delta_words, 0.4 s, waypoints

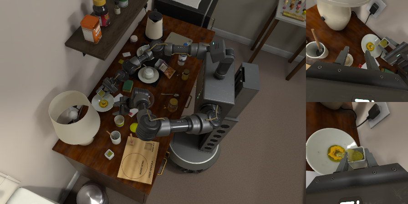R -298 1364 874, -75 55 -37, -66 -70 28, 44. L -173 1274 699, -68 72 11, -3 -17 99, 50. Base. Camera 1458, 5 86 51, 100 -6 0

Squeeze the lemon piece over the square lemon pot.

R left 1 up 1 near 3 tipaway 11 ccw 4 tipleft 7 close 11 L right 2 near 5 tipnear 1 cw 2 tipleft 2 B500500500
